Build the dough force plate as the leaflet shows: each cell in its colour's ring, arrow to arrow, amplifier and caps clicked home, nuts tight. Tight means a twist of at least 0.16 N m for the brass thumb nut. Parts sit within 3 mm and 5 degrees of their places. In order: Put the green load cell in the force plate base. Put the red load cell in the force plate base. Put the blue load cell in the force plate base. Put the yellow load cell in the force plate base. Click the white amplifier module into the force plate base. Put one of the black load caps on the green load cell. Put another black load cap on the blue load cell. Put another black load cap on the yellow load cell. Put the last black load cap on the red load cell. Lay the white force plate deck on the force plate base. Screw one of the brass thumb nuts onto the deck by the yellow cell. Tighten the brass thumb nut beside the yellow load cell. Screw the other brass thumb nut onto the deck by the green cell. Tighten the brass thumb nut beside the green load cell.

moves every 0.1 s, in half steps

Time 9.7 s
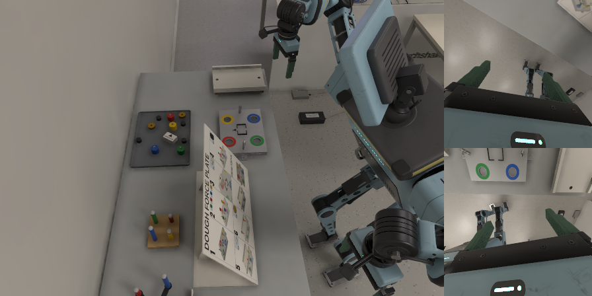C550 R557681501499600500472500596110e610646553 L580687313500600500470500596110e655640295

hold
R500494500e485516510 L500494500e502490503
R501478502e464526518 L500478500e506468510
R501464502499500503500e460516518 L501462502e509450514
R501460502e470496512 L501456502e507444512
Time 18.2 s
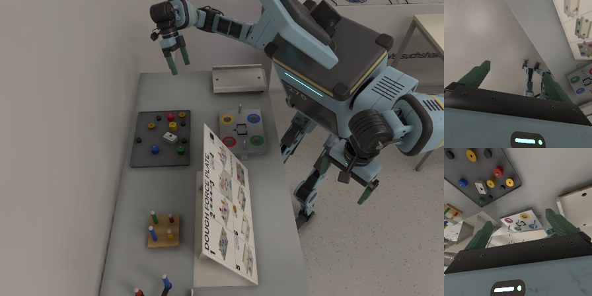C550 R460698517528589463535526590110e486686593 L581678367500600500434500575110e656627385

R484542425508532475500e460536438
R489538418511530478500e461526434
R495534413515528481500e463518428
R498528409518526483500e464510422
R502522408520524486500e466498421
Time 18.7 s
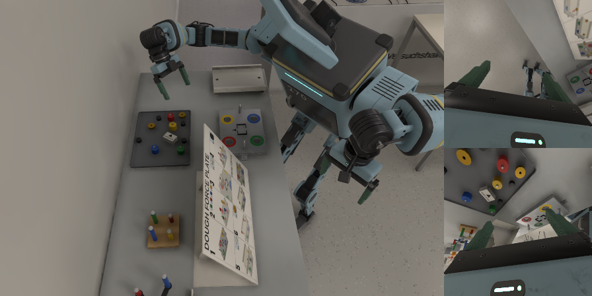C550 R458707493535588467561505579110e476692573 L581678367500600500434500575110e656627385

R506518409523524491500e470488422
R507512413523524497500e475482421
R507508420524524501500e480476424
R509506424523524505500e484468425
R509502430523524507500e489464430
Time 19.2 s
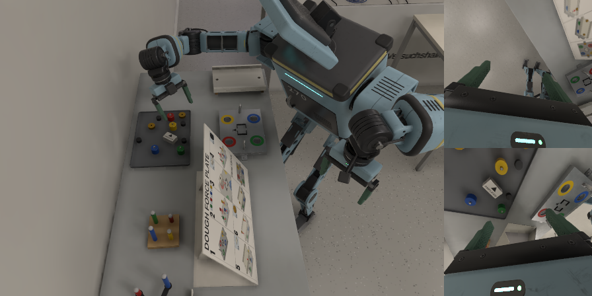C550 R460710471530593480578488562110e469687551 L581678367500600500434500575110e656627385

R508498438522522511500e494462435
R504496446519522515500e496458442
R501492451517522516500e500458445
R499492459517522516500e503458449
R498490465515520518500e506456456
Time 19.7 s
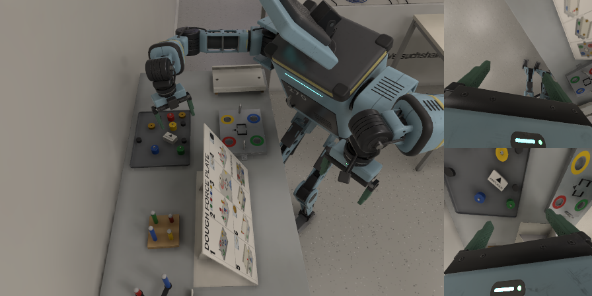C550 R460708457514599493590490542110e468675535 L581678367500600500434500575110e656627385

R498490473511518517500e506464464
R497488477509514514500e507472469
R496492481508512512500e507474477
R495492487506510511500e506480483
R496492491504508509500e503484486
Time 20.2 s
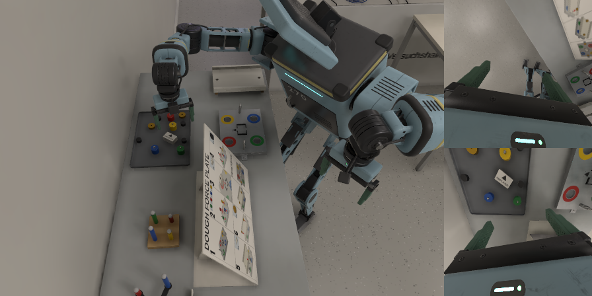C550 R459705452502600500595499530110e470668527 L581678367500600500434500575110e656627385

R497496493e502490492
R499498496500502502500
hold
hold
R500504502500500500460
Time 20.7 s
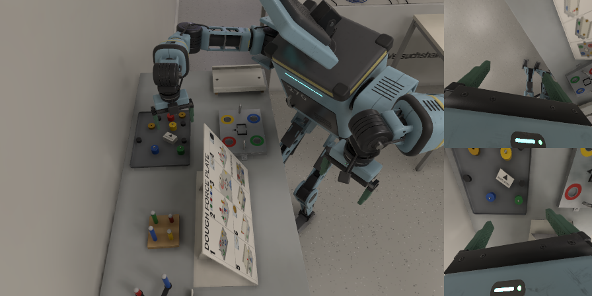C550 R459705452500600500596500528110e470666526 L581678367500600500434500575110e656627385

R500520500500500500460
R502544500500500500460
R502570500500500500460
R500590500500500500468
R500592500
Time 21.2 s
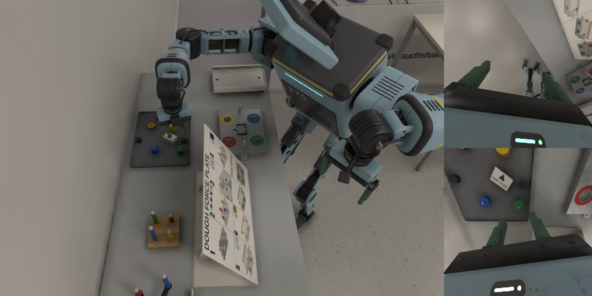C550 R459722452500600500596500528046e469673527 L581678367500600500434500575110e656627385

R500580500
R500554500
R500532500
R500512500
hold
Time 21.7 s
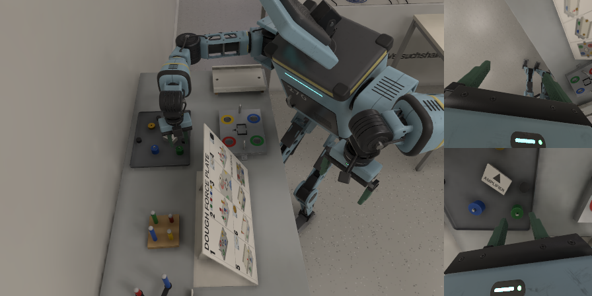C550 R459733452500600500596500528046e469679528 L581678367500600500434500575110e656627385

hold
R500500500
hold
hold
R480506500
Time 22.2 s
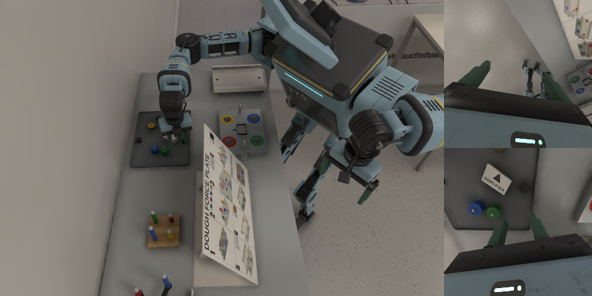C550 R458733452500600500596500528046e469679528 L581678367500600500434500575110e656627385

R461512500
R464512498500500498500
R474508498
R486504499
hold
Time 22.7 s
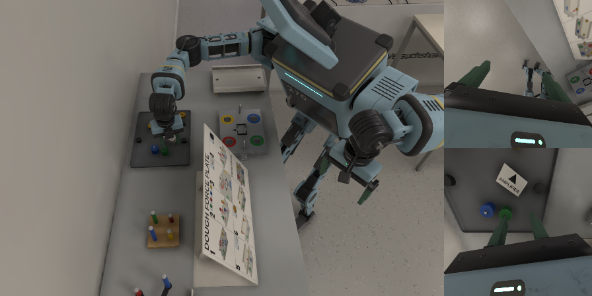C550 R451735452501600500596499528046e469681526 L581678367500600500434500575110e656627385

hold
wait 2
R490498500500488500500
R480498500500476500500
R474500498498470500500
R474500498498470502500
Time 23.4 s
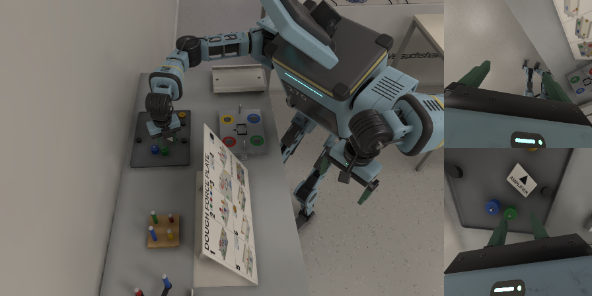C550 R448735451501600500591499542046e469681525 L581678367500600500434500575110e656627385

R478500499500474502500
R484500500500480500500
R492500500500490500500
hold
hold
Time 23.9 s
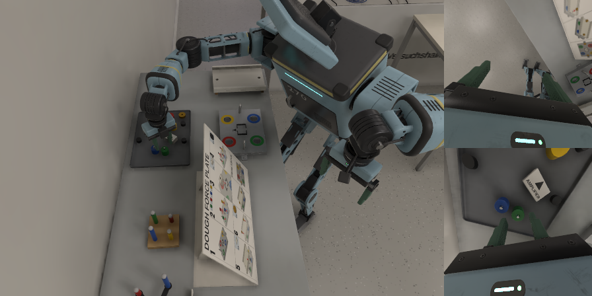C550 R444735451500600500584500555046e470681524 L581678367500600500434500575110e656627385

hold
hold
R498518500
R498534500
R500540500
R500532500
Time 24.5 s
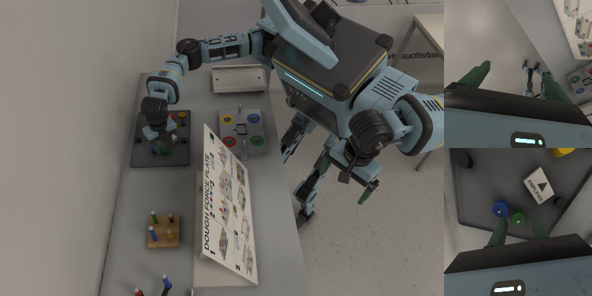C550 R444740451500600500584500555046e470683524 L581678367500600500434500575110e656627385

R500520500e500502500
hold
hold
hold
R500500500500500500460
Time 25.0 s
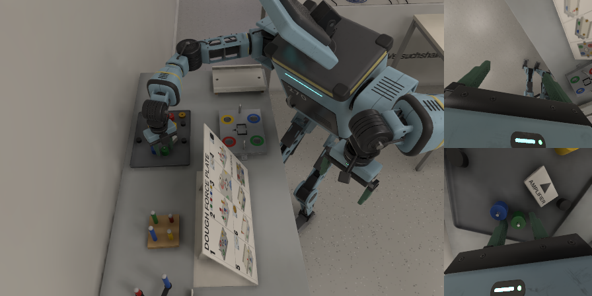C550 R444743451500600500584500555045e470684524 L581678367500600500434500575110e656627385

R500500500500500500460
R500500500500500500461
hold
R500490500
R500470500
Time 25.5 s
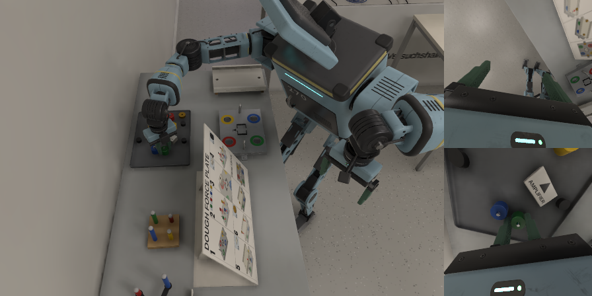C550 R444741451500600500584500555029e470683524 L581678367500600500434500575110e656627385

R502442500
R505416503
R524412511
R551424521
R575450531
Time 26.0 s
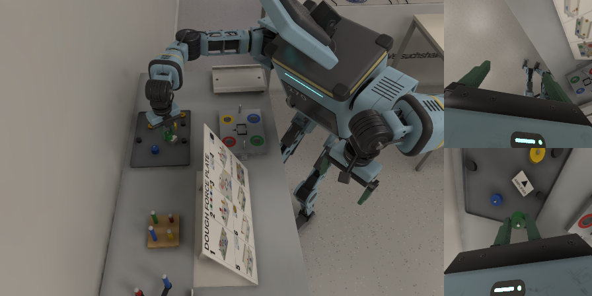C550 R452721454500600499584501555029e469675528 L581678367500600500434500575110e656627385

R588478538
R595494542
R596498540e499494543
R599500536502500498500e499494531
R602502529e500492518
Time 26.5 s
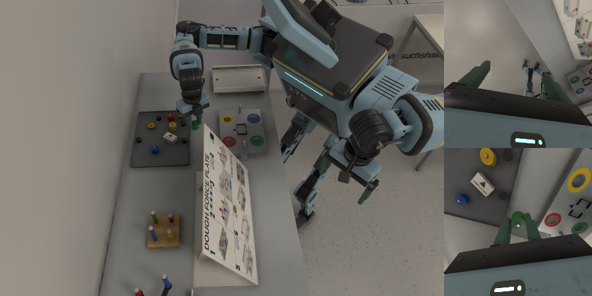C550 R475720463500600499584501555029e468673540 L581678367500600500434500575110e656626385

R605504523
R605498515
R607502509
R604500502
R605500497
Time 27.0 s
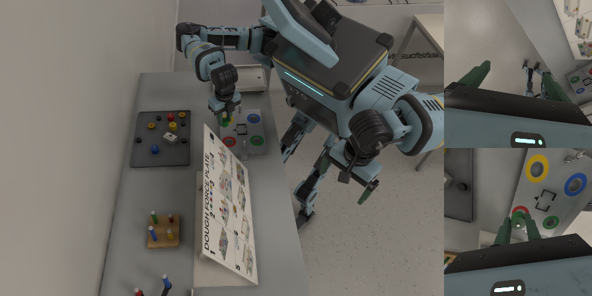C550 R506720467500600500584500555029e469672535 L581678367500600500434500575110e656626385

R605502490e508486434
R603508488
R599518487
R585534488
R563554491
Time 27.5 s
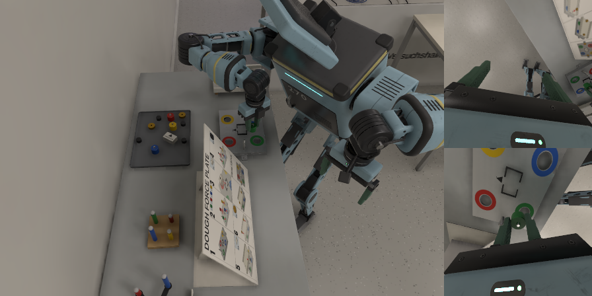C550 R531726463500600500584500555029e473671515 L581678367500600500434500575110e656627385

R538554494
R516540500
R504520501
R500506500
hold
hold
